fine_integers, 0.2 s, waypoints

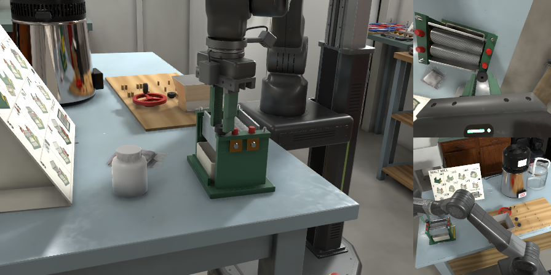R 497 512 975, 1 0 -100, -25 97 -1, 26. Base. Camera 823 1241 1256, -35 -86 -36, -93 37 3
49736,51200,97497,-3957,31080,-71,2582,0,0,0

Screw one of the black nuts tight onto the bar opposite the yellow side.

49754,51226,97471,4263,31120,-11,1819,9,-3,1
